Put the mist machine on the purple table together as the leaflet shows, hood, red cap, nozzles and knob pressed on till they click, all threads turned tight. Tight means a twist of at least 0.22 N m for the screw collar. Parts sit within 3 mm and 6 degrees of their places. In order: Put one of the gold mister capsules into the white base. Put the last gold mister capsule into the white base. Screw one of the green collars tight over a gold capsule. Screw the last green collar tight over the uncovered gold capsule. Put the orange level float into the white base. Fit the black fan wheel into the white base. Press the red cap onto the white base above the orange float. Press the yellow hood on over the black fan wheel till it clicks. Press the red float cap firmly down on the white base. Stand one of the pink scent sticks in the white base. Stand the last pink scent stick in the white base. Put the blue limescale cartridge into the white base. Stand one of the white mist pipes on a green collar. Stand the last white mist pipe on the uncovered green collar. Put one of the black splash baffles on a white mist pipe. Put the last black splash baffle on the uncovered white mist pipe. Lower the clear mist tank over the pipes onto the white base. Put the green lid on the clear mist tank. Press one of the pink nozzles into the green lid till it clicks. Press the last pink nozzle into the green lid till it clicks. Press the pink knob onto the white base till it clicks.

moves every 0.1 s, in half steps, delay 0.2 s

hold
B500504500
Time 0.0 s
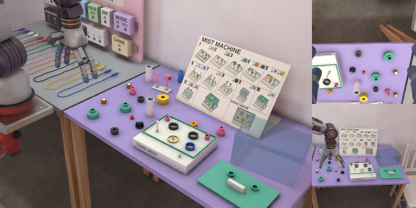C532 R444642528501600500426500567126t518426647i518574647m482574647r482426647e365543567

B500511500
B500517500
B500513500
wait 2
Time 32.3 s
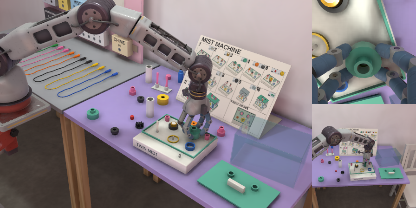C532 R546703531500600500593500538030t519477646i518523646m482521645r482477646e461602548

R500498504500628500500
R500498504498628500500
R500498506498628500500
R500498506500628500500
R502498504500628500500
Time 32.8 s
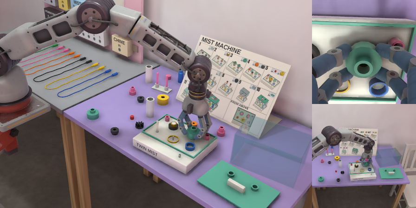C532 R545703531500600500575500434030t519477646i518523646m482521645r482477646e461602548

R502498504500628500500
R502498504498628500500
R502498504498628498500
R504498504498628500500t499512496i500482494m500484494r500517494
R504498502500628500500t500499500i500499500m500499500r500500501
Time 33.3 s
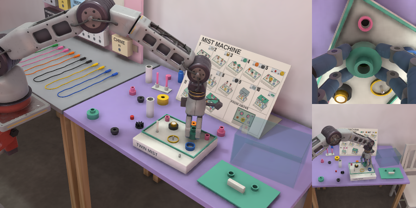C532 R545703531500600500473500404030t519477646i518523646m482521645r482477646e461601548

R502498502500628500500i500500501m500500501r500499500
R502500500498628498500t500499500i500499500m500499500
R502500502498602500500i500500499m500499499r500499499
R500498500500554500500t500499500i500500499m500500499
R500496500500490500500t500496500i500504499m500504499r500495500
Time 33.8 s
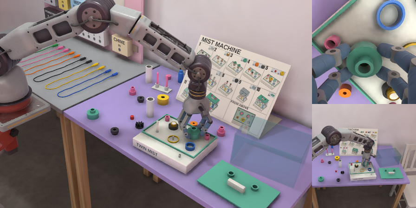C532 R545703532500600499402500481035t519475646i518526647m482524646r482476646e461601548

R500492500500428500500t500494500i500505500m500506500
R500494500500388500500m500506500r500495500
R500496500502374500500t499498501m500503501r500497501
R500500500502372500500
R500500500500372500500
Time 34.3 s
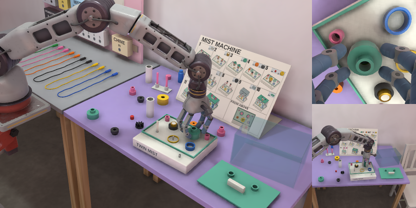C532 R545702532500600499417500444046t519469646i518530646m482530646r482470646e460601549

R500500500500372500500t500501500
R500500500500372500500
R500500500502372500500
R500500500502372500500
R500500500500372500500
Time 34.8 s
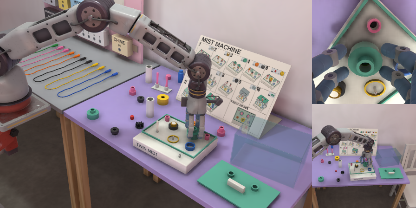C532 R545702532501600500514500401045t518470647i518531646m482530647r482469647e460601548

R500500500500372500500
R500500500500372502500
R500500500500372502500
R500500500502372500500
R500500500502372500500
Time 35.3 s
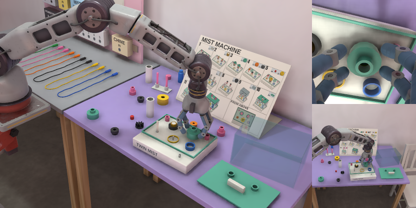C532 R545702532500600500595500469045t518470647i518531646m482530647r482469647e460601548

R500500498500372500500
R500500500500372500500
R500500500500372500500
R500500500500372500500
R500500500500372502500
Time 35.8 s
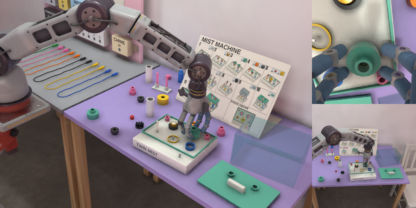C532 R545702532500600500569500572045t518470647i518531646m482530647r482469647e460601548

R500500500500372502500
R500502502502372500500
R500504500502372500500
R500506500500372500500t500504500i500497500m500497500r500504500
R500506500500372500500t500506500i500495500m500495500r500505500
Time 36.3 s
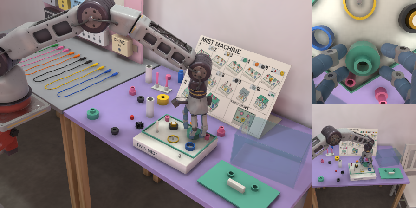C532 R545702532500600500465500594045t518470647i518531646m482530647r482469647e461601548

R500504500500398500500t500506500m500495500r500505500
R502502500500446500500t500501500i500495500m500495500r500506500
R500500502500484500500i500496500m500495500
Rt500505499i500495499m500495499r500506499
R500500500t500516495i500482494m500483494r500518493
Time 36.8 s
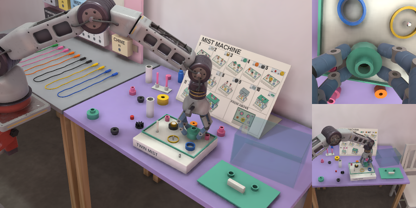C532 R545703532500600500409500541036t519474647i518526647m482525647r482475647e461602548

R500500500500508500500t500523491i500473489m500473489r500529488
R500500500500550500500t500523491i500471488m500472488r500530487
R500500500500596500500t499520492i500473489m500474489r500527489
R500498500500622500500t499521491i500472488m500472488r500528487
R500498500498628500500t499522491i500470487m500471487r500530487
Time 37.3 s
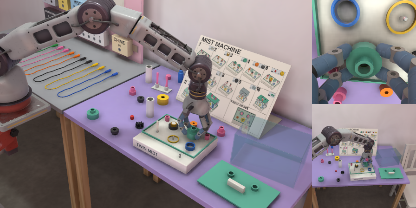C532 R546703532500600500419500559030t519477646i518524646m482522646r482477646e461602548

R500498502498628500500i500471488m500472488r500529487
R498498502500628500500
R498498502500628500500t499521492r500528488
R500498502500628500500
R500500502498628500500i500472489m500473489
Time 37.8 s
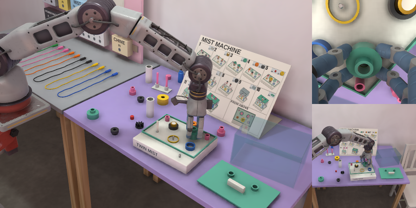C532 R546703531500600500517500599030t519477646i518524646m482522646r482477646e461602548

R500500502498628500500
R500498502500628500500
R500498502500628500500t500520492i500474489m500474489r500527488
R500500502500628500500
R500500504498628500500
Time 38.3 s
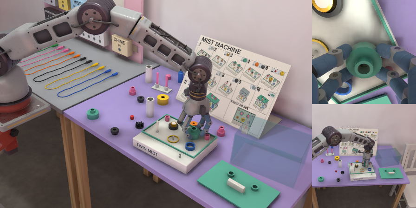C532 R545703531500600501596500528030t519477646i518523646m482522646r482477646e461602548

R500498504498630500500
R500498504498628500500
R500500504500628500500t499521492i500473489m500473489r500528488
R502500502500628500500
R502498502500628500500
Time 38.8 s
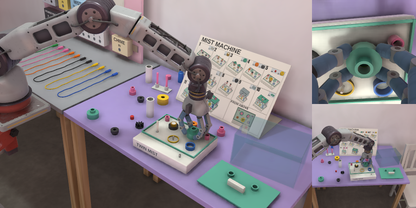C532 R545703531500600500567500426030t519478646i518524646m482522646r482477646e461602548

R502498502498628500500
R502500502498628500500
R502500502498628500500t499516494i500479492m500479492r500521492
R502500502500628500500t500505498i500492498m500493498r500507498
R502500502500628500500t500499500i500500501m500500501r500499500
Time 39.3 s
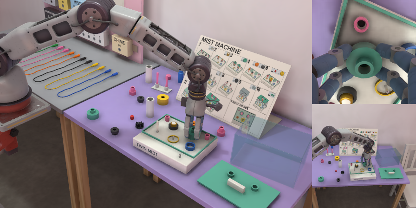C532 R545703532500600500463500407030t519478646i518524646m482523646r482477646e461602548

R500500500500628500500i500499500m500499500
R500500500498620500500t500499500i500500499m500500499r500499500
R500498500498580500500i500500499m500500499r500499500
R500496500500526500500t500498500i500503500m500502500r500498500
R500494500500456500500t500495500i500505500m500505500r500494500
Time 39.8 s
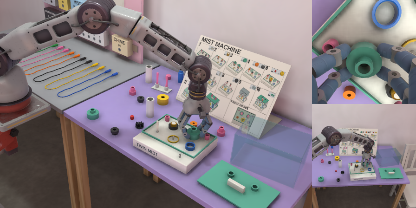C532 R545703532500600499401500488035t519475646i518526646m482525646r482475646e461602548

R500494500500404500500t499494500i500506501m500506500
R500496500500378500500i500503501m500504500
R500498500502372500500t500498500
R500500500502372500500i500499500
R500500500502372500500t500501500
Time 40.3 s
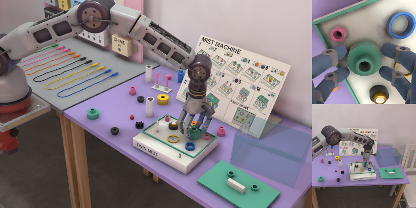C532 R545702532500600499424500435047t518469646i518531647m482530646r482470646e461601549

R500500500500372500500
R500500500500372500500
R500500500500372500500
R500500498502372500500
R500500500502372500500
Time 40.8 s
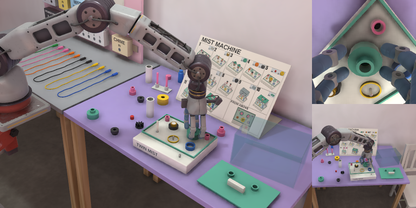C532 R545702532501600500525500403045t518469646i518531647m482530646r482469646e460601548

R500500500500372500500
R502502504500372500500
R500504500500372502500t500501500i500498500m500499500r500501500
R500506500502372502500t500505500i500495500m500496500r500505500
R500504500502380500500
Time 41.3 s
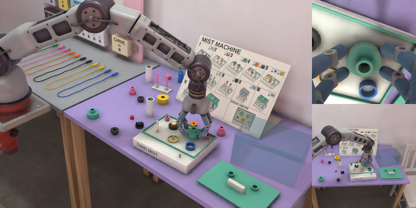C532 R545703532500600500598500480045t518470646i518530646m482530646r482469646e460601548

R500504500500422500500t500505500i500495500m500496500r500505500
R500502500500466500500t500505500i500495500m500496500r500504500
Rt500499500m500501500r500504500
R500500500500500500500t500510497i500486496m500486496r500515496
Rt500520492i500472488m500471489r500529488
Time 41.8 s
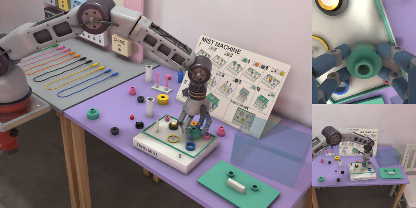C532 R545703532500600501588500547033t518475647i518525647m482526646r482474647e461602548

Rt500528487i500462480m500461481r500539480
R500500498500526500500t500520492i500471487m500470488r500531487
R500498498500572500500t499517494i500476490m500474490r500527489
R500498500500608500500t499516494
R500498500498624500500t499519492i500472487m500470487r500531486
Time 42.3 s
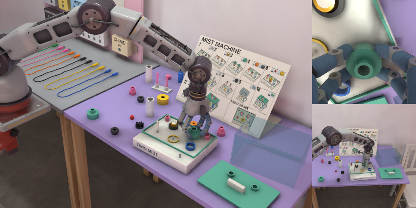C532 R545704532500600501593500536027t519478645i518521646m482524645r482477646e461602548

R500498500498628500500t499522491i500468485m500466485r500534484
R500498498500628500500t499525489i500465482m500463482r500538481
R498498498500616500500t499524489
R498498500500596500500
R498498500498580500500
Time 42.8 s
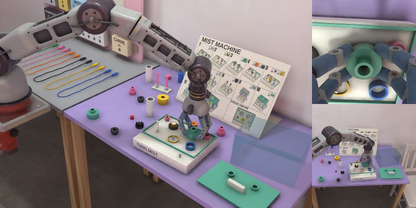C532 R546704532501600501576500435026t519479645i518521645m482524645r482477646e461602548

R498498500500572500500
R498498500500570500500
R498498500500570500500
R498498500500572502500
R498498500500572502500
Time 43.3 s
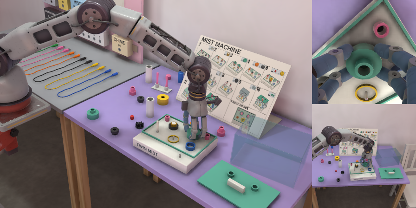C532 R546704532501600500518500402026t519479645i518521645m482524645r482477646e461602548

R498498500500572500500
R500500500500498500500
hold
hold
hold
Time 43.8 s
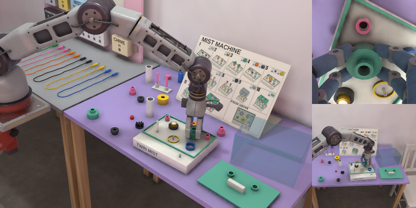C532 R546704531500600500486500401026t519480645i518521645m482524645r482477646e461602548

hold
R500498500t499520492i501468485m501466485r501534484
R500496500t499509497i500484495m500484495r500517495
Rt500499500i500499500m500499500r500501500
Ri500501500m500501500r500500499
Rr500500499
Rt500500499m500500499
Rt500499500i500501500m500501500r500499500
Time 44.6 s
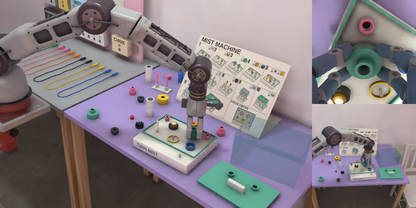C532 R546704531500600500488500401030t520477645i518523646m482525646r482474647e461602548

Rt499497500i500502500m500503500r500498500
R498496500t499498500i500501499m500501500r500500499
R496474502t499495500i500505499m500504500r500496500
R492446507500498500500t499491501i500510500m500506501r500494501
R474436526500484500500i500510500m500505501r500494501
R447452550500468500500i500506500
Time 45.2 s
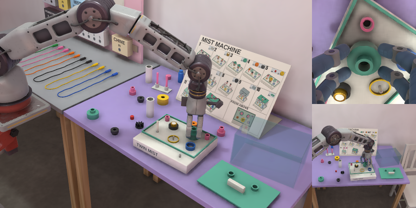C532 R545700532500600500488500401039t519473645i518528646m482529646r482471646e460601548

R426478569500454500500t500499501i500501501
R417498574500448500500
R410510570500444502500
R406512562500444502500i500499500m500501500
R401514555500444502500
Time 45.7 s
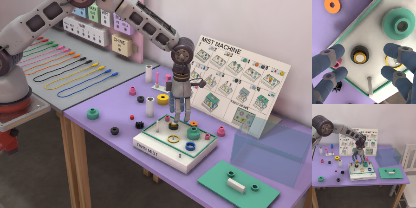C532 R532693544501600500517500401052t519466647i518535647m482533647r482467647e450583555

R399514549502444502500
R395512543502444502500
R394512541500444500500
R392512537500444500500
R392514533500444502500
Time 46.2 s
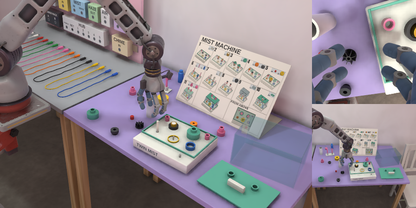C532 R504697559500600500566500425051t519467647i518534647m482534647r482467647e438569562

R392514533500444502500
R392514533500444502500
R392512531500446502500
R392512529500446502500
R390514529502444502500
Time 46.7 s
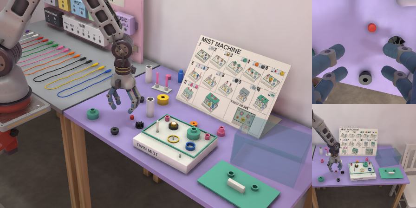C532 R477700567501600500594499465051t519467647i518534647m482534647r482467647e425560567

R392514529502444502500
R408512526500454502500
R429508521500464502500
R459504513500478502500
R482502505
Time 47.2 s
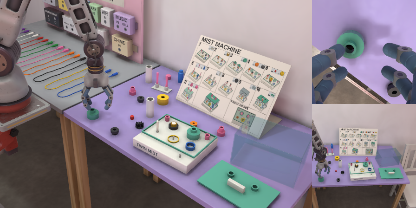C532 R451703574500600500600500509051t519467647i518534647m482534647r482467647e415554571

hold
hold
hold
R498522498
R496544498500502498500t500502500i500498500m500498500r500502500
R496554500t500506500i500495500m500495500r500505500
